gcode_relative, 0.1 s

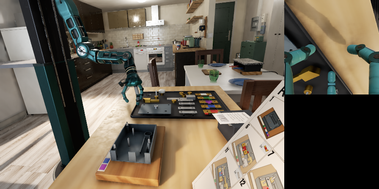R 466 24 821, 1 0 -100, -72 69 0, 77, tips 0 -47 152, 40 23 152, -41 23 152. Base. Camera 907 -734 1154, -44 84 -33, 90 44 -7

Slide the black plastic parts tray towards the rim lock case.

G91 G1 X-9.0 Y-3.3 Z0.0 A0.0 B0.0 C0.0 S75.5
